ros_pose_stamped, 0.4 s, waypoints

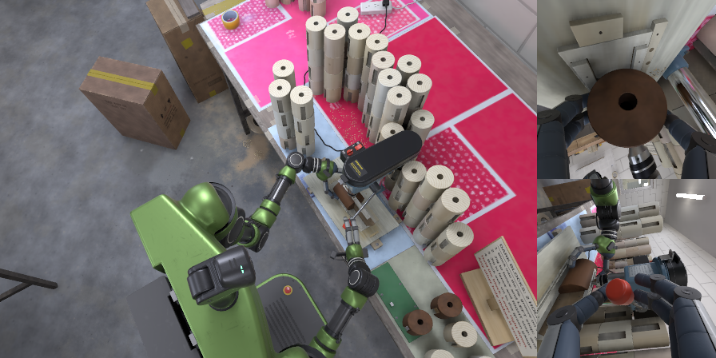R 461 117 951, 41 91 0, 5 -2 100, 24, tips 0 -24 145, 12 19 145, -12 15 144. L 560 275 808, 29 -74 -61, 90 0 43, 74, tips 0 46 145, 12 -46 146, -12 -45 146. Base. Camera 153 -191 2319, 10 41 -91, 86 -49 -13
right_pose: {position: {x: 0.4608, y: 0.1166, z: 0.9510}, orientation: {x: 0.169, y: 0.687, z: 0.694, w: 0.131}}
right_gripper: {position: 0.0242}
right_thumb: {thumb_x: 0.0000, thumb_y: -0.0244, thumb_z: 0.1454}
right_index: {index_x: 0.0115, index_y: 0.0190, index_z: 0.1451}
right_middle: {middle_x: -0.0115, middle_y: 0.0149, middle_z: 0.1443}
left_pose: {position: {x: 0.5595, y: 0.2750, z: 0.8078}, orientation: {x: 0.694, y: 0.568, z: -0.135, w: 0.422}}
left_gripper: {position: 0.0744}
left_thumb: {thumb_x: 0.0000, thumb_y: 0.0460, thumb_z: 0.1451}
left_index: {index_x: 0.0115, index_y: -0.0459, index_z: 0.1462}
left_middle: {middle_x: -0.0115, middle_y: -0.0451, middle_z: 0.1461}
base: {forward: 0.0000, left: 0.0000, turn_left: 0.000}

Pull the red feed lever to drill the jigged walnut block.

right_pose: {position: {x: 0.4645, y: 0.1153, z: 1.0171}, orientation: {x: 0.278, y: 0.650, z: 0.707, w: 0.017}}
right_gripper: {position: 0.0219}
right_index: {index_x: 0.0115, index_y: 0.0230, index_z: 0.1461}
right_middle: {middle_x: -0.0115, middle_y: 0.0081, middle_z: 0.1422}
left_pose: {position: {x: 0.5597, y: 0.2748, z: 0.8076}, orientation: {x: 0.693, y: 0.568, z: -0.135, w: 0.422}}
left_gripper: {position: 0.0595}
left_thumb: {thumb_x: 0.0000, thumb_y: 0.0135, thumb_z: 0.1398}
left_index: {index_x: 0.0115, index_y: -0.0199, index_z: 0.1426}
left_middle: {middle_x: -0.0115, middle_y: -0.0186, middle_z: 0.1414}
base: {forward: 0.0000, left: -0.0001, turn_left: -0.001}
